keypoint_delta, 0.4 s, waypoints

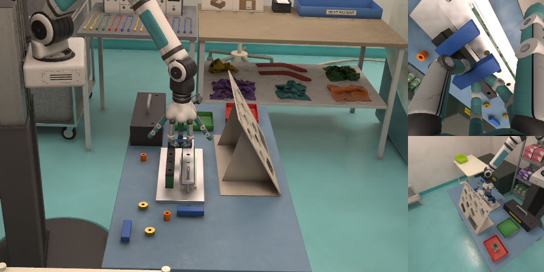R -42 868 1665, -1 100 0, 3 1 -100, 23, tips 0 -20 146, 98 -32 141, 12 16 146, -11 16 146, -99 -32 141. Base. Camera 1802, 2 45 89, 100 -4 0

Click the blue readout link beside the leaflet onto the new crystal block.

R499520501501500485501500514t500507497i502499499m498495498r502495498l499500499 B500500500
